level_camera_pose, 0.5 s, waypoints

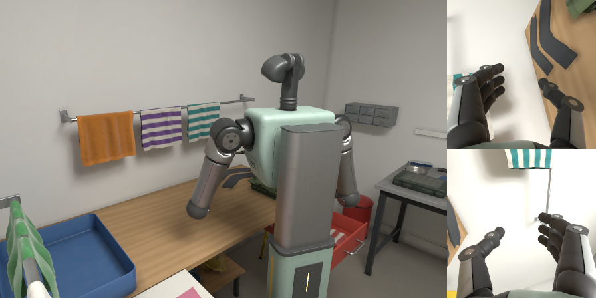R 247 473 1599, -60 -25 76, 16 -97 -20, 59, tips 0 -39 145, 23 37 146, 0 38 146, -23 38 146. L 31 516 1520, 3 41 91, -1 91 -41, 59, tips 0 39 145, 23 -38 147, 0 -38 146, -23 -38 146. Base. Camera 1550, 0 30 95, 100 -1 0
R562618650440475576516403480059t500500500i500500500m500500500r500500500 L508629630503541591499591459059t500500500i500500500m500500500r500500500 B500500500

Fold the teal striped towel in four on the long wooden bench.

R562618650440475575516403480059 L508629630503541591499591459060 B502500614
